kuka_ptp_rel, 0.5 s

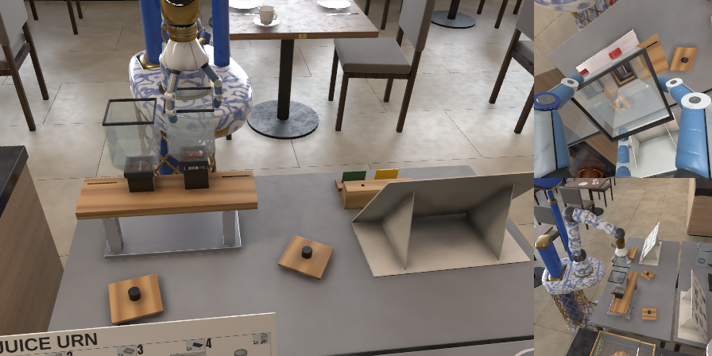R joints -22 0 -36 118 0 62 -28, 390 -80 375, 1 0 -100, 97 24 1, 113, tips 0 -69 148, 51 30 148, -56 33 147. Torso joints 588. Base. Camera 1294 -304 891, -71 33 -62, 40 92 3

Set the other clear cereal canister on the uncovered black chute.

PTP_REL {A1 -0.10, A2 0.33, A3 0.21, A4 0.96, A5 0.23, A6 -1.23, A7 0.20}
GRIP(98.6)
